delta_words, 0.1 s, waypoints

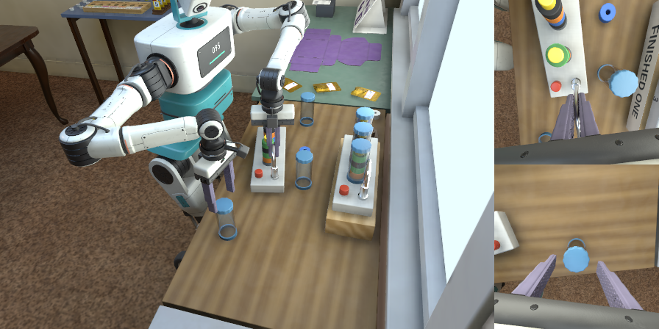R -129 783 755, 0 100 0, -52 0 -86, 80. L 30 788 954, 0 100 -4, 100 0 -7, 9. Base. Camera 946, -5 66 75, 100 7 0

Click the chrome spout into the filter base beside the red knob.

R down 2 tipright 1 L up 2 cw 1 open 25 B500500500
